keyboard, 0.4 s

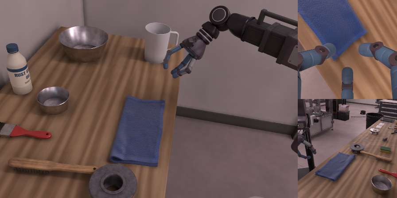R 134 567 850, -61 75 -26, -40 -1 92, 38, tips 0 -27 146, 23 13 147, -23 13 147. Camera 733, 5 64 77, 100 -8 0

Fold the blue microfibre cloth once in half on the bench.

> r21 i1 l1
